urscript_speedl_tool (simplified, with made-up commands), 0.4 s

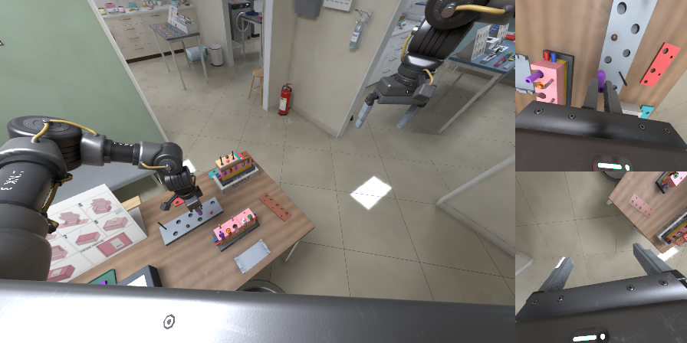R 358 305 420, 0 100 0, -100 0 4, 110. L -257 661 331, 0 100 0, -57 0 82, 12. Base. Camera 1620, 0 78 62, 100 0 0

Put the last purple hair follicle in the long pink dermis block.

right: speedl(in_tool([0.000, 0.000, 0.000, 0.00, 0.00, 0.00]), a=5)
right: rq_move(0)
left: speedl(in_tool([-0.116, -0.164, -0.104, 0.00, 0.00, 0.00]), a=5)
left: rq_move(255)
set_base([0.000, 0.000, 0.000])
